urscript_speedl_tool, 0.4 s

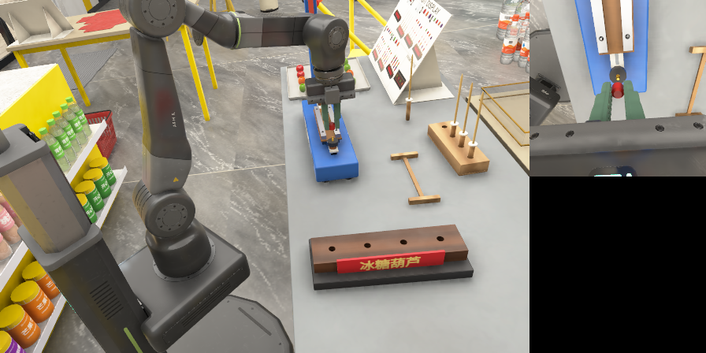R 91 521 874, 0 100 0, 100 0 2, 15. Base. Camera 664, -9 60 79, 99 15 0

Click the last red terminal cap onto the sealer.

speedl(in_tool([0.002, 0.001, 0.039, 0.00, 0.00, 0.00]), a=5)
rq_move(255)
set_base([0.000, 0.000, 0.000])
